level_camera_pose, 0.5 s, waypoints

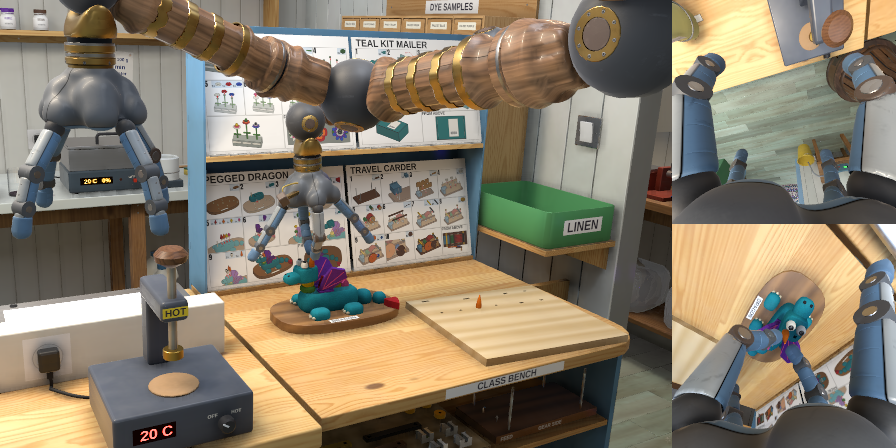R -35 461 1504, 8 100 5, -32 -2 95, 15, tips 0 -17 178, 132 0 169, 0 18 178, -133 0 168. L -300 233 910, 0 100 0, 54 0 84, 195, tips 0 110 179, 110 0 179, 0 -110 179, -110 0 179. Base. Camera 1490, 1 26 97, 100 -4 0
R491615626508600505468498595015t500500500i500500500m500500500r500500500 L425558477500600500554500584195t500500500i500500500m500500500r500500500 B500500500

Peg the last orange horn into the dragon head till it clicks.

R513608630507600503487498599018t500499500i512500491m500501500r487500490 B500501500
